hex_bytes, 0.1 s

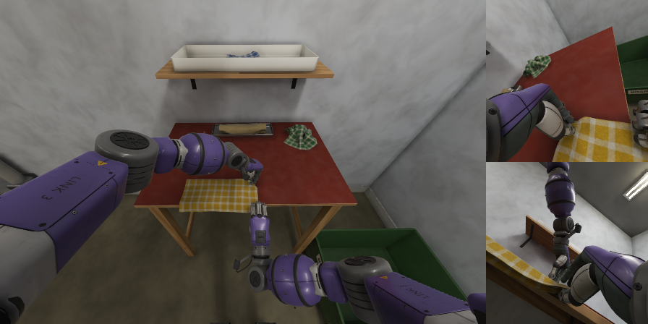R 46 574 313, 1 31 95, 0 -95 31, 13, tips 15 30 124, 21 58 126, 4 58 125, -12 58 122. L 44 565 435, -4 100 -3, -79 -5 -61, 0, tips 15 -35 125, 21 -50 126, 4 -49 126, -13 -53 121. Base. Head 0 46. Camera 582, 0 72 70, 100 0 0

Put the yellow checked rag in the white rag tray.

80B7ED802800800800F4E8018128008007E08018007ED8008007ED800800800800800800800FF78027F0803800800800800800800800816801800800800800800
